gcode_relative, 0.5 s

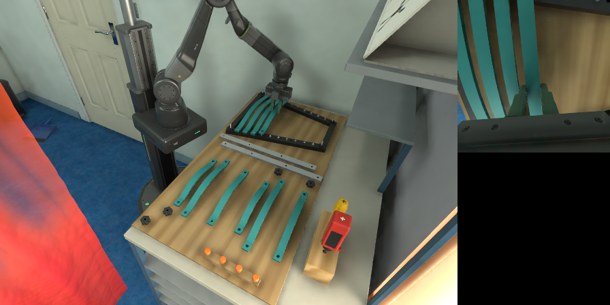R 409 350 71, 0 0 -100, 95 30 0, 21. Base. Camera 1010 -538 745, -53 52 -67, 69 72 1

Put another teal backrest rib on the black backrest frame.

G91 G1 X0.2 Y-1.2 Z-0.8 A0.0 B0.0 C0.0 S0.2
